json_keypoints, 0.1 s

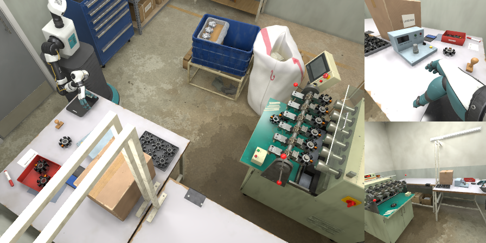R 478 -392 894, 59 3 -81, 14 -99 6, 96, tips 15 -9 124, 21 102 125, 4 103 125, -13 103 121, -28 101 104. Base. Camera 1543 -1208 2469, -20 49 -85, 93 37 0
{"arm": {"points": [407.2, -395.4, 990.9, 470.0, -334.6, 890.3, 485.9, -449.3, 897.8], "thumb": [14.8, -8.6, 124.1], "index": [21.0, 102.2, 124.9], "middle": [4.1, 102.8, 125.4], "ring": [-13.2, 103.3, 121.1], "little": [-27.9, 100.7, 104.3]}, "base": [0.0, 0.0, 0.000]}

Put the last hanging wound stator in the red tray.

{"arm": {"points": [408.0, -393.8, 991.2, 470.8, -333.2, 890.5, 486.6, -447.8, 898.1], "thumb": [15.1, -9.4, 124.2], "index": [21.1, 102.7, 125.0], "middle": [4.2, 102.7, 125.4], "ring": [-13.1, 103.2, 121.1], "little": [-27.6, 102.9, 103.0]}, "base": [29.4, 57.3, -0.036]}
